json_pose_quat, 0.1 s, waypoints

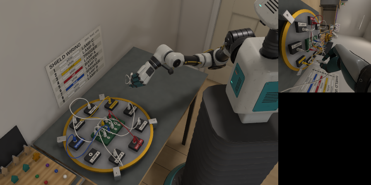R 458 -261 218, 78 -18 -60, 23 97 0, 1, tips 17 34 124, 16 56 126, 7 45 62, -10 43 56, -22 41 51. Base. Camera 484 681 1142, -5 -69 -72, -100 7 0
{"arm": {"position": [0.458, -0.261, 0.218], "rotation": [0.442, 0.102, 0.890, -0.051], "gripper": 0.001, "thumb": [0.017, 0.034, 0.124], "index": [0.016, 0.056, 0.126], "middle": [0.007, 0.045, 0.062], "ring": [-0.010, 0.043, 0.056], "little": [-0.022, 0.041, 0.051]}, "base": [0.000, 0.000, 0.000]}

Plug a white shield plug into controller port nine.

{"arm": {"thumb": [0.017, 0.047, 0.120], "index": [0.018, 0.044, 0.122], "middle": [0.007, 0.045, 0.063], "ring": [-0.010, 0.044, 0.055], "little": [-0.021, 0.042, 0.052]}, "base": [0.000, 0.000, 0.001]}
